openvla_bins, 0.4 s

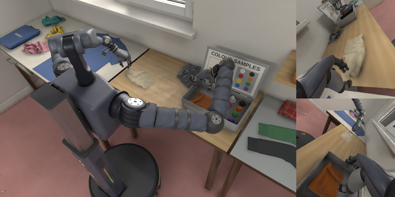R 312 -64 1188, 12 66 74, -76 -42 49, 59, tips 15 10 125, 24 84 126, 6 84 125, -10 40 66, -21 39 59. L -165 -239 1515, 11 66 74, -97 -10 24, 29, tips 15 -24 124, 24 -69 125, 6 -69 125, -10 -40 66, -21 -39 59. Base. Camera 1006, -11 -66 -75

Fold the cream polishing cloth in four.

128 128 128 128 128 128 157 128 128 128 128 128 128 128 128 128 128 128 128 128 128 128 122 111 106 128 128 128 118 128 134 128 128 122 128 128 122 128 128 128 128 128 128 128 128 128 128
